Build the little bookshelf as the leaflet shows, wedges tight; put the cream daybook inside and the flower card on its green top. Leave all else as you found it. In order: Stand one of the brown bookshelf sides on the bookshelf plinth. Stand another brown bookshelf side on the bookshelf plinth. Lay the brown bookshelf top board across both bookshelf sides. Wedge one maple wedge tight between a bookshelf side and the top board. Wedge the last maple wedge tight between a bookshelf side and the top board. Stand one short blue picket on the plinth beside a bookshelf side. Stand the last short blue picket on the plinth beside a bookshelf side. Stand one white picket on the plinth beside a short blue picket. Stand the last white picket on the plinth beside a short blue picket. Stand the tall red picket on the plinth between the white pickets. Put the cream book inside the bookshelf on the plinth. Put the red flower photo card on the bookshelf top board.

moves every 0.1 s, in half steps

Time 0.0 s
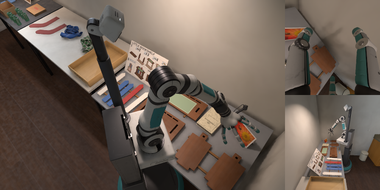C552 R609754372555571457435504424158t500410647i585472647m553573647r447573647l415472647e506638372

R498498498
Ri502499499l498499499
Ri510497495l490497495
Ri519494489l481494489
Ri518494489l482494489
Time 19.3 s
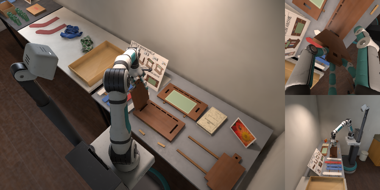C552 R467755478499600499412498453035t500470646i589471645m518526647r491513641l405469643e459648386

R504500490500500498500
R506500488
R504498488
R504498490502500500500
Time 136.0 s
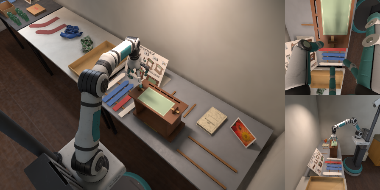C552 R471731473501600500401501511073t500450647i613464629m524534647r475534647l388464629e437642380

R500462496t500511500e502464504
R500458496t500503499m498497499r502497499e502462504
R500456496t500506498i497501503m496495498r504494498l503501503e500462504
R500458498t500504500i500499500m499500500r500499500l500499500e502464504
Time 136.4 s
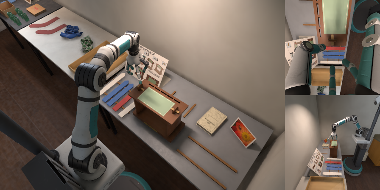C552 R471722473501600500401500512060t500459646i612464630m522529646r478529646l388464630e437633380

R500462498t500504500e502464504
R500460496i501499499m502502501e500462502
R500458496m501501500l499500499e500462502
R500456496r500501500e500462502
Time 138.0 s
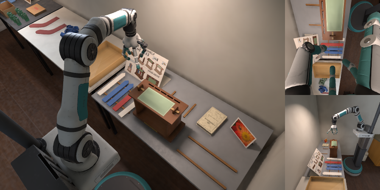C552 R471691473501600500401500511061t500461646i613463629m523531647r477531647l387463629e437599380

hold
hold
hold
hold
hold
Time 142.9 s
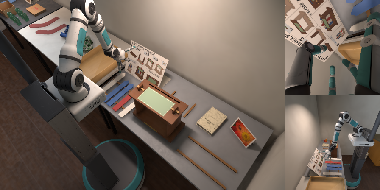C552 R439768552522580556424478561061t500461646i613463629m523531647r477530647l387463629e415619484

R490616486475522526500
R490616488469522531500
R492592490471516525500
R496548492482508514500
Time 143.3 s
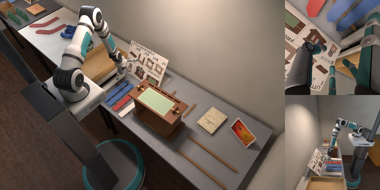C552 R437791550513592536438479575061t500461646i613463629m523531647r477530647l387463629e418636492

R496518496490504506500
R498512496492504504500
R500514496494504504500
R500514498494502504500
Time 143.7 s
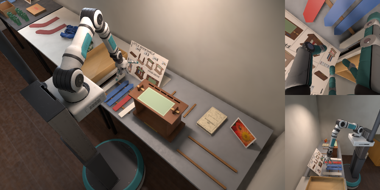C552 R436794549510595530441481578061t500461646i613463629m523531647r477530647l387463629e419640494

R496514498494502506500
R496514496494502504500
R500512494494504502500
R504512496492504502500
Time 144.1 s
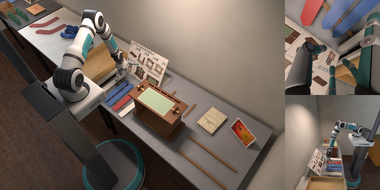C552 R436798549508596526443483580061t500461646i613463629m523531647r477530647l387463629e419643494

R502514496492504502500
R500514496494504502500
R498514496494504502500
R498514496494502504500
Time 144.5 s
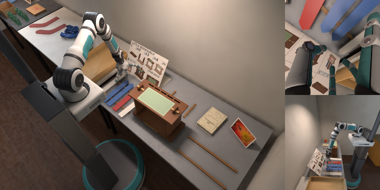C552 R436801549507598520445487583061t500461646i613463629m523531647r477530647l387463629e419646496

R496532496486506506500
R496558496474512505500
R494568496470512503500
R496554496478510504500
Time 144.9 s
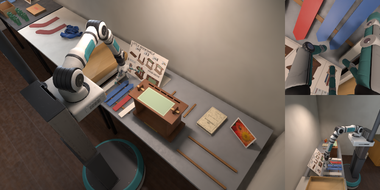C552 R435814548504600501452501588061t500461646i613463629m523531647r477530647l387463629e419660498

R498534496488506504500
R498518496
R498508496
R500502498500500500500
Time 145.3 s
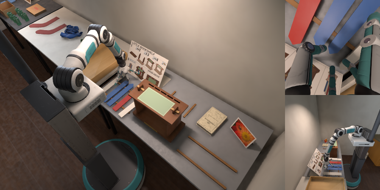C552 R434818547502600498454503589061t500461646i613463629m523531647r477530647l387463629e418667499

hold
hold
hold
R498502498
R496510498
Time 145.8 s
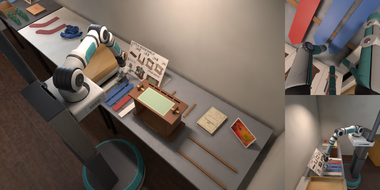C552 R434818548502600497454503589061t500461646i613463629m523531647r477530647l387463629e418668499

R494524500
R494536500
R494542500
R496542500
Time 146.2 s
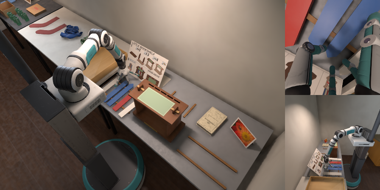C552 R433826548502600497454504589061t500461646i613463629m523531647r477530647l387463629e417676498

R498534498
R498526498
R500514498
R500506498
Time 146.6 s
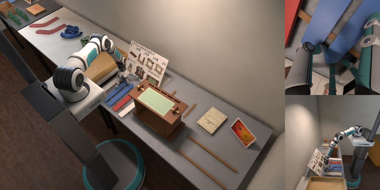C552 R433832548502600497454504589061t500461646i613463629m523531647r477530647l387463629e417683498

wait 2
R500498496
hold
Rt500501500m499499500r501499500
R502498496t500505500m497496500r503496500
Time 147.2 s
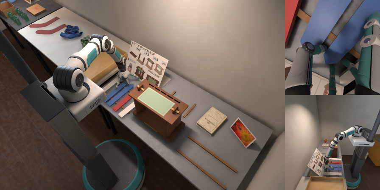C552 R433833548502600497454503589060t500461646i613463629m523531647r477530647l387463629e417683498

R504498494t500508500m495493500r505493500
R506498492t500510500m494491500r507492500
R506496492t500508500m495494500r505494500
R504496494t500503499i500501500m498497499r502498499l501501501
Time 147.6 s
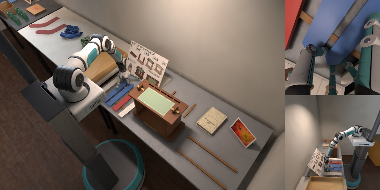C552 R434833547502600498454503589044t500470647i613463629m518526648r483523647l387463629e418683497

Rt500507496i497502503m496494496r503496497l505502504
R500494496t500510494i494502506m494490494r504494496l506502505
R498486496t500510495i494502505l506502505
R496470496t500511496i494502505m494489496r504494498l506502505
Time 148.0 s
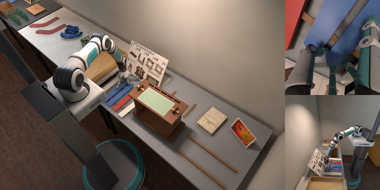C552 R434832547502600498454503589041t500471645i608465634m517525646r485521645l392465633e418681498

R494454494i493502505r504495498l506502505
R492434490i496501503m495489496l506502504
R488420484502500502500l506502504
R482410478r503496498l507502504
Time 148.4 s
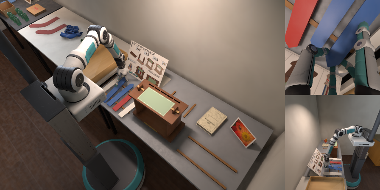C552 R432819545502600499454502589039t500471646i599468641m517525647r486520645l399468638e418666499

R477404472500500502500m495488495r502496498l507502504
R469404465498500504500r501498499l507502504
R465408459498500506500
R459414455496500508500m496487495r501498499l505501503
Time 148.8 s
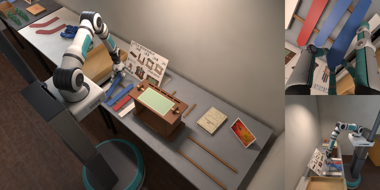C552 R425798538500600499454501589037t500472646i599468640m517526647r488517643l407470643e415643496

R453420451494500508500
R449428445494500508500
R445434441494500508500
R441440437492500506500
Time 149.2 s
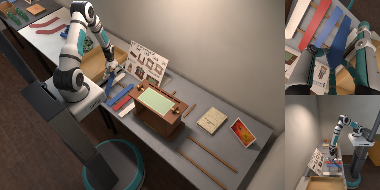C552 R414782527495600495454502589036t500472646i599468640m517525647r489515642l410470645e410626490

R439448435492500506500
R441458437492500508500
R445468441494500508500
R455478451494500506500
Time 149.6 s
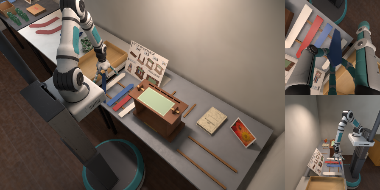C552 R401773513490599491454504589035t500472646i599468640m518525647r489515642l410470645e403615484

R467484461494500504500
R479490474496500504500m494487495l501501500
R486494484
R494496492
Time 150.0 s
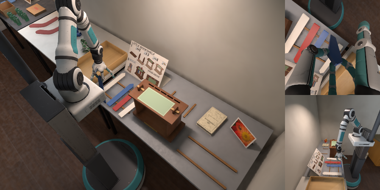C552 R395771508488599488454505589035t500473646i599468640m517525647r489515642l411471645e400612482

hold
hold
hold
R500496498
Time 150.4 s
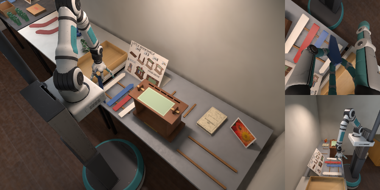C552 R395771507488599488454505588034t500473646i599468640m517524647r489515642l411471645e400612482

R500490496
R502484496
R504476494500504500500
R508466492500510500500
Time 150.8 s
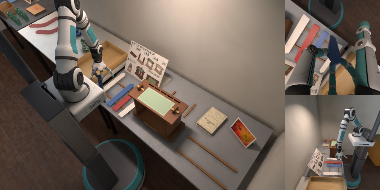C552 R396768507488599488455505589034t500473646i599468640m517524646r489515642l411471645e400610480

R516456492500518498500
R524450488498524498500
R530444485498532498500
R536440485498540498500
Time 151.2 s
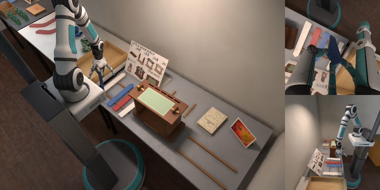C552 R400757505487599490472506596034t500473646i599468640m517524646r489515642l411471645e403602471

R542440483496544496500
R546440483496546496500
R546440483498548496500
R546440483496550496500
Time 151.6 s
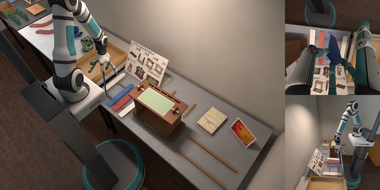C552 R410744502486599493507508599034t500473646i599468640m517524646r489515642l411471645e406593459

R548440483496550496500
R548442485496550496500
R548442485496548496500
R548444485496548496500
